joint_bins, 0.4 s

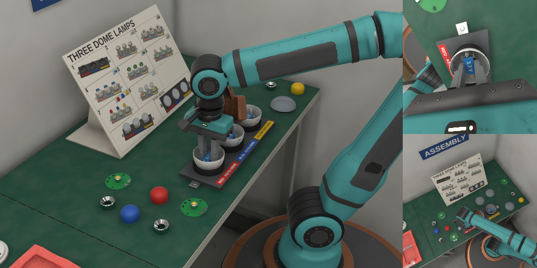R joints -48 -29 135 -1 74 118, 259 213 848, 1 -1 -100, 94 34 0, 21. Camera -503 890 1612, 63 -54 -57, -65 -76 0

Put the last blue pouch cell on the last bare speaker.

128 128 129 128 126 128 35
